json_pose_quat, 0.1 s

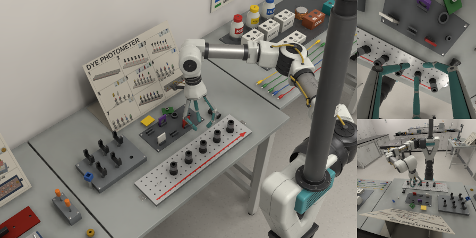R 543 -110 83, -22 -2 -98, 0 -100 2, 42, tips 0 -27 199, 24 13 199, -24 14 199. Base. Camera -278 704 1406, 51 -43 -75, -65 -76 0
{"arm": {"position": [0.543, -0.110, 0.083], "rotation": [0.011, 0.994, -0.003, -0.109], "gripper": 0.042, "thumb": [0.000, -0.027, 0.199], "index": [0.024, 0.013, 0.199], "middle": [-0.024, 0.014, 0.199]}, "base": [0.000, 0.000, 0.000]}

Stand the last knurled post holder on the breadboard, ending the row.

{"arm": {"position": [0.555, -0.150, 0.082], "rotation": [-0.020, 0.956, 0.261, -0.129]}}
